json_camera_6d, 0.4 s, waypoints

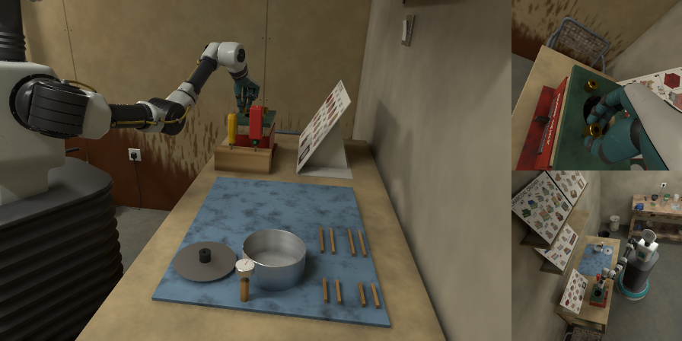R -46 -232 1324, -3 92 39, 46 -34 82, 14, tips 15 32 124, 24 61 125, 6 61 125, -10 43 56, -22 41 51. Base. Camera 505, 3 -92 -40
{"arm": {"position": [-0.046, -0.232, 1.324], "rotation": [-0.886, -0.205, 0.417, 0.463, -0.337, 0.820], "gripper": 0.014, "thumb": [0.015, 0.032, 0.124], "index": [0.024, 0.061, 0.125], "middle": [0.006, 0.061, 0.125], "ring": [-0.010, 0.043, 0.056], "little": [-0.022, 0.041, 0.051]}, "base": [0.000, 0.000, 0.000]}

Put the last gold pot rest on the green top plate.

{"arm": {"position": [-0.044, -0.228, 1.325], "rotation": [-0.886, -0.213, 0.413, 0.464, -0.345, 0.816], "gripper": 0.000, "thumb": [0.014, 0.042, 0.121], "index": [0.023, 0.057, 0.123], "middle": [0.006, 0.055, 0.124], "ring": [-0.010, 0.043, 0.056], "little": [-0.021, 0.041, 0.051]}, "base": [0.000, 0.000, 0.000]}
